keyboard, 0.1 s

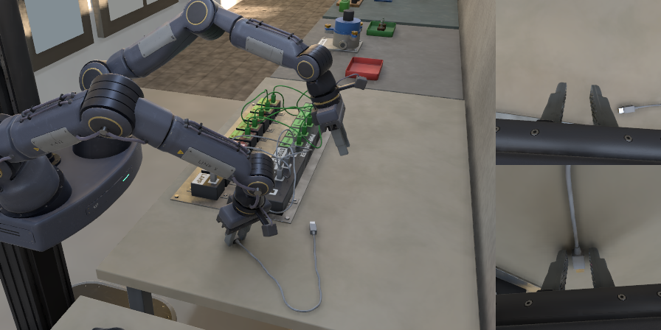R -31 737 929, -22 93 28, -79 0 -61, 27. L 233 585 1091, 38 92 -10, -25 0 -97, 30. Base. Camera 754, 0 50 86, 100 0 0

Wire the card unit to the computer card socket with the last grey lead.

R> d1 r1 s1 i6 j5
